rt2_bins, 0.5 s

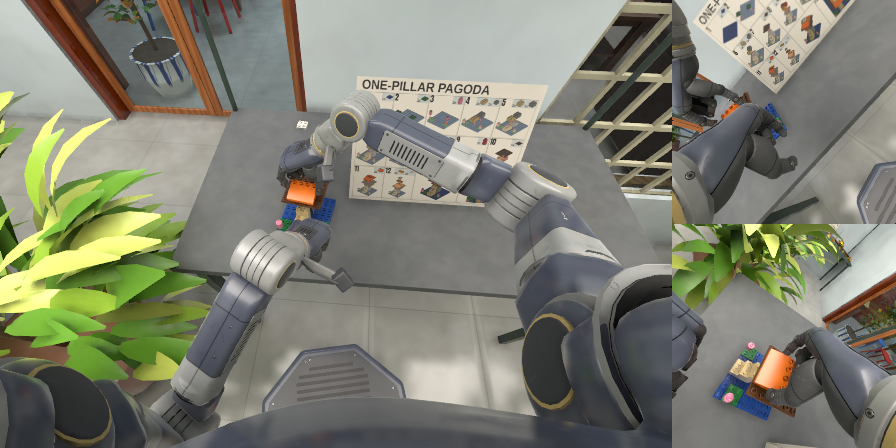R 513 23 124, 1 -1 -100, 34 94 -1, 40, tips 17 8 125, 16 80 125, 6 45 63, -10 43 56, -22 42 51. L 352 -1 87, 0 0 -100, -88 48 0, 21, tips 15 -22 125, 15 -72 126, 6 -43 74, -10 -40 66, -22 -39 59. Base. Camera 100 -8 644, 51 -6 -86, -12 -99 0

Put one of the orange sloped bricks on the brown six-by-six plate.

0 128 127 126 127 127 128 189 127 127 127 128 128 128 128 128 128 128 128 128 128 128 128 128 128 128 128 128 128 198 128 128 128 128 128 128 128 128 128 128 128 128 128 128 128 128 128 128
